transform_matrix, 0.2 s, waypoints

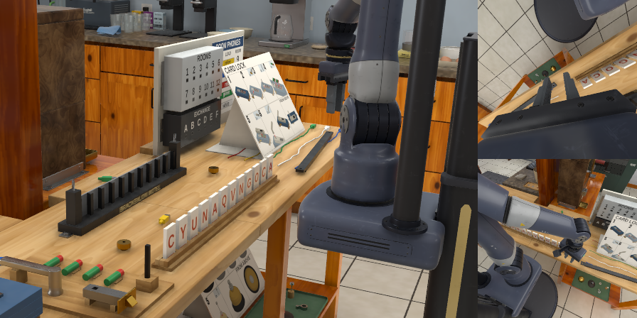R 202 -244 1020, 0 0 -100, 29 96 0, 26. Base. Camera -240 1512 1389, 36 -89 -28, -92 -38 5
matrix: -0.957 0.290 -0.002 0.202 0.290 0.957 0.003 -0.244 0.003 0.002 -1.000 1.020; gripper: 0.026
base: 0.000 0.000 0.000

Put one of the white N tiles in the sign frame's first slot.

matrix: -0.960 0.281 -0.002 0.203 0.281 0.960 0.002 -0.243 0.003 0.002 -1.000 1.020
